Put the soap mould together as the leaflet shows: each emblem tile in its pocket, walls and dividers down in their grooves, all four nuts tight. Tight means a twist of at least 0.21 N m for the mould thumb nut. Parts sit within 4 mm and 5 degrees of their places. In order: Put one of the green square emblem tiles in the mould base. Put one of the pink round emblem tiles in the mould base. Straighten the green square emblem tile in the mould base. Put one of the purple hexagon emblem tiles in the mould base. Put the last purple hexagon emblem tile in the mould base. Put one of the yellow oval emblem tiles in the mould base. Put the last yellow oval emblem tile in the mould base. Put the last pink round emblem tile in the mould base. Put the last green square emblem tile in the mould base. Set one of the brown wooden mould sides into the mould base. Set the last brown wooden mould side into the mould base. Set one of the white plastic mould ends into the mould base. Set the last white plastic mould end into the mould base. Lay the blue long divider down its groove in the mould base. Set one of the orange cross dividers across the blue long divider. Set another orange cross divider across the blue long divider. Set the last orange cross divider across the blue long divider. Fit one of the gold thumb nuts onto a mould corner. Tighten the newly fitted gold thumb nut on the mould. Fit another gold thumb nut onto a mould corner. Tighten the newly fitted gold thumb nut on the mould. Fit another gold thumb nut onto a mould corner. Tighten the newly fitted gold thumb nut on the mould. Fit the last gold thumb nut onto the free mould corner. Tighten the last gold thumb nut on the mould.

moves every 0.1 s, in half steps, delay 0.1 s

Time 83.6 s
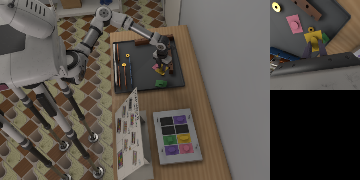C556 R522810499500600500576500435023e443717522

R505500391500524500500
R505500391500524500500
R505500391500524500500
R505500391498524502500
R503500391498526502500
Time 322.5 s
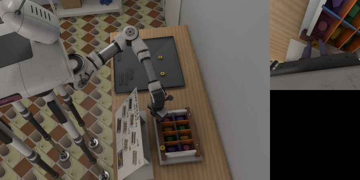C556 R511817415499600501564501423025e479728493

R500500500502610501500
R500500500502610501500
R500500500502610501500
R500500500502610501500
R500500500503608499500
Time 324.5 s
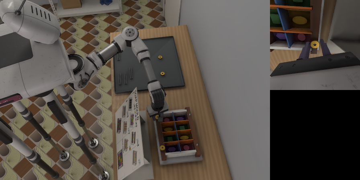C556 R511817415500600500407500465035e478730494

R500500500498394499500
R500500500498394499500
R500500500500392500500
R500500500500392500500
R500500500500392500500
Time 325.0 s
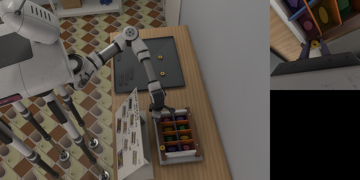C556 R511817415500600501489501401035e479729493

R500500500498394499500
R500500500498394499500
R500500500498392499500
R500500500499392502500e499502504
R500500500499396502484
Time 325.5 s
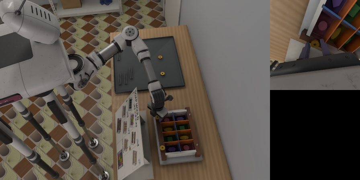C556 R511817414500600500578500437035e478728493

R500500500500410500500
R500500500500430500500
R500500500500462500500
R498500499500488500500
hold
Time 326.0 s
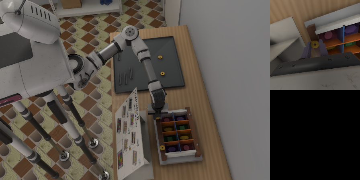C556 R511817414499600500600501503026e478728493

hold
R498500499500500500490
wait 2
R498500499500528500500
R498500499500556500500
R498500499500582500500
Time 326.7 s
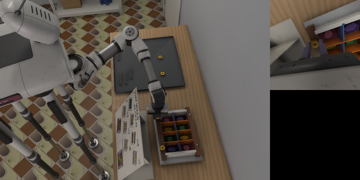C556 R511817414499600500600501491026e478728493

R498500499502600501500
R498500499502608501500
R500500500500608500500
R500500500500608500500
R500500500502606501500
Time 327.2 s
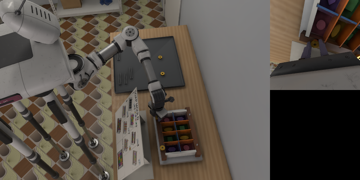C556 R511817415499600500553501415026e479729493

R500500500502592501500
R500500500502576501500
R500500500502564501500
R500500500502560501500
R500500500503560499500
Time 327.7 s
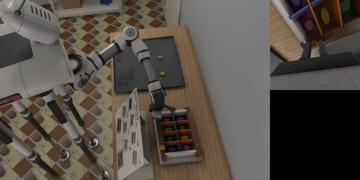C556 R511818415500600500481500402026e478729494

R500500500503558499500
R500500500502558501500
R500500500502558501500
R500500500502560501500
R500500500501560498500
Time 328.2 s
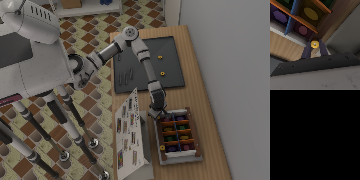C556 R511818415500600500432500427026e478729494

R501500498501558498500
R501500498503558499500
R498500499502560501500
R498500499500560500500
R500500500500560500500
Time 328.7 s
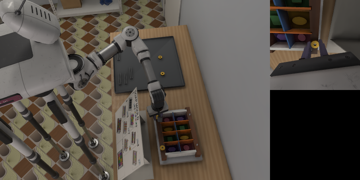C556 R511818415501600500404501473025e478729494

R500500500500558500500
R500500500500478500500
hold
hold
R500500500500498500504
